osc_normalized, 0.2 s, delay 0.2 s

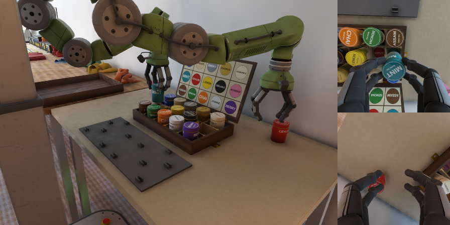R 535 -378 889, -1 0 -100, -67 74 1, 50, tips 18 -33 146, 18 32 146, -18 33 147, -18 -33 147. L 391 35 911, 0 1 -100, -1 100 1, 32, tips 19 24 146, 18 -24 146, -18 -26 146, -18 26 146. Base. Camera -155 -707 1189, 58 71 -39, 78 -63 1

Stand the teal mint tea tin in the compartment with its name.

[0.120, -0.021, -0.015, 0.009, -0.006, 0.079, 0.21, 0.000, 0.000, 0.000, 0.000, 0.000, 0.000, 0.000, 0.000, 0.000, 0.000, 0.000, 0.000, -0.001, 0.000, -0.002, 0.000, 0.000, 0.000, 0.73, 0.000, 0.000, 0.000, 0.000, 0.000, 0.000, 0.000, 0.000, 0.000, 0.000, 0.000, 0.000, 0.000, 0.000, 0.000]
